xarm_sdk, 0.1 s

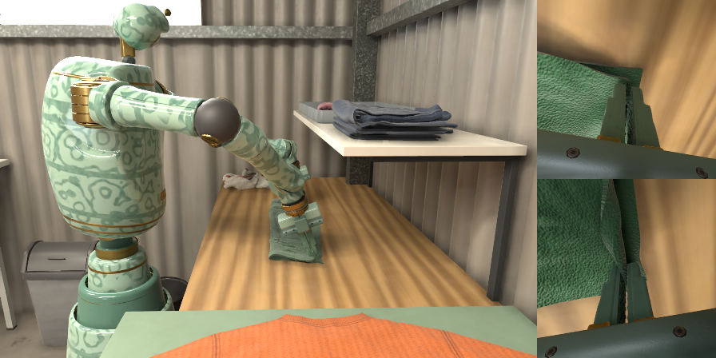R 586 -180 792, 35 4 -94, 94 -3 35, 5. L 615 318 790, 34 3 -94, 94 -3 34, 5. Base. Camera 441 -1188 1229, 3 97 -23, 100 -3 0
right.set_servo_cartesian([586.0, -180.2, 792.0, 159.7, -2.5, 89.0])
right.set_gripper_position(35)
left.set_servo_cartesian([614.6, 317.9, 790.2, 159.9, -2.3, 89.0])
left.set_gripper_position(36)
base.move(0.0, 0.0, 0.0)

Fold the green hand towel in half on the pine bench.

right.set_servo_cartesian([588.5, -180.2, 792.4, 159.5, -2.5, 88.9])
right.set_gripper_position(0)
left.set_servo_cartesian([617.0, 317.9, 789.5, 159.8, -2.3, 89.0])
left.set_gripper_position(0)
base.move(-0.1, 0.0, 0.0)
